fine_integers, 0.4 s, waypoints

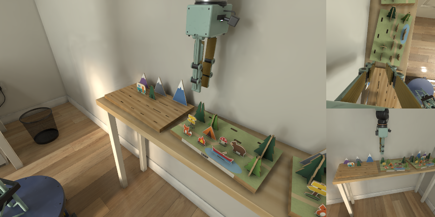R 861 339 940, 1 1 -100, -52 -86 -1, 42. Camera 844 -232 1184, -18 82 -54, 98 21 0
86086,33877,93991,-30178,8398,-200,4200

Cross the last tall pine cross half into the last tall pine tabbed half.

81965,36184,96956,-31140,3855,-13,4200
